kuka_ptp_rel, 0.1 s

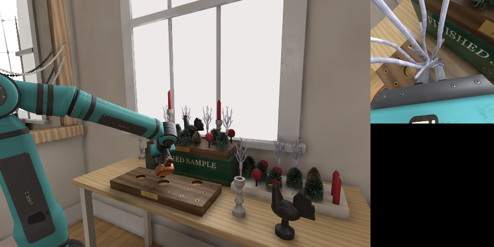R joints 17 -15 129 48 64 82, 530 11 116, 35 59 -73, 86 -50 1, 13. Camera -162 -694 445, 78 60 -15, 61 -79 -2

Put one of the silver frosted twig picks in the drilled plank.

GRIP(25.8)
